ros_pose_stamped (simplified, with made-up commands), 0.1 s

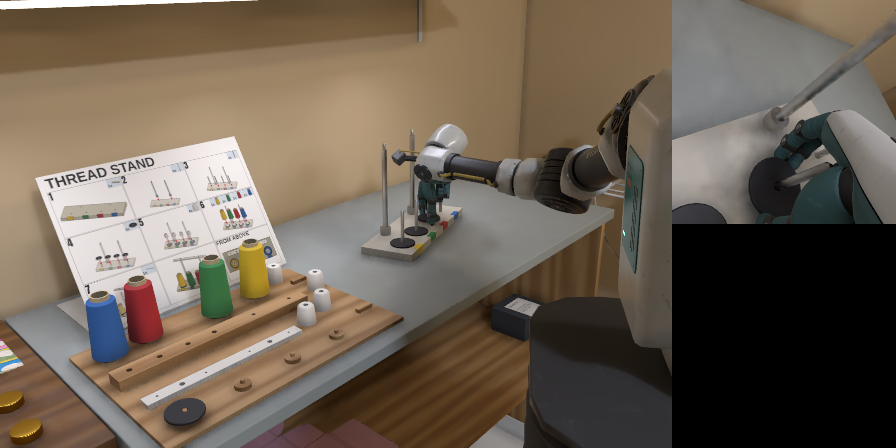R 388 -773 36, 0 0 -100, 34 -94 0, 49, tips 15 15 125, 24 79 125, 6 79 126, -10 43 56, -22 42 50. Base. Camera 192 614 523, 28 -90 -34, -96 -28 -5
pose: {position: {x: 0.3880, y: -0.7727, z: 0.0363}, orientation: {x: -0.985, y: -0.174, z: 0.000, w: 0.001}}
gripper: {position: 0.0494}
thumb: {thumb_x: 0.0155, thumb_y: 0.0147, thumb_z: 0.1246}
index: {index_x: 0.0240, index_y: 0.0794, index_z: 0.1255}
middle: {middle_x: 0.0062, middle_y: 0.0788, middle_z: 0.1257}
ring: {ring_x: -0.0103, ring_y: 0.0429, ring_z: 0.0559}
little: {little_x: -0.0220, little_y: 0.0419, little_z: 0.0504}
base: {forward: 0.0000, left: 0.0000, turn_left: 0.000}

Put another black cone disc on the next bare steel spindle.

pose: {position: {x: 0.3884, y: -0.7725, z: 0.0365}, orientation: {x: -0.985, y: -0.174, z: 0.000, w: 0.000}}
gripper: {position: 0.0537}
thumb: {thumb_x: 0.0155, thumb_y: 0.0117, thumb_z: 0.1245}
index: {index_x: 0.0240, index_y: 0.0824, index_z: 0.1255}
middle: {middle_x: 0.0062, middle_y: 0.0818, middle_z: 0.1257}
ring: {ring_x: -0.0107, ring_y: 0.0424, ring_z: 0.0557}
little: {little_x: -0.0213, little_y: 0.0410, little_z: 0.0509}
base: {forward: 0.0001, left: 0.0001, turn_left: 0.000}
